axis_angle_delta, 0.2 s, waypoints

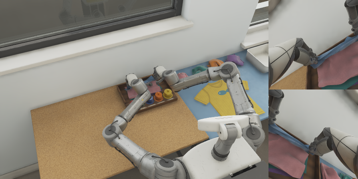R 830 -75 103, 36 1 -93, 93 0 36, 0, tips 17 43 135, 25 53 135, 8 52 136, -11 51 131. L 833 108 103, 35 -1 -94, -94 0 -35, 0, tips 17 -40 136, 25 -51 135, 5 -51 135, -12 -51 131. Base. Camera -303 525 1338, 64 -24 -73, -37 -93 -2

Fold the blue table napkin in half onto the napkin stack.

right position: -0.8 0.1 -0.5; rotation: -0.06 0.97 0.21 2.3; thumb: 0.6 4.3 -2.4; index: -0.6 -2.3 -1.2; middle: -0.2 -1.4 -0.9; ring: 0.0 0.1 0.0
left position: -0.7 0.1 -0.6; rotation: 0.15 0.99 0.00 2.1; thumb: 0.8 -4.9 -2.6; index: -0.7 2.2 -1.2; middle: 0.0 1.2 -0.7
base: 0.0 0.0 0.0
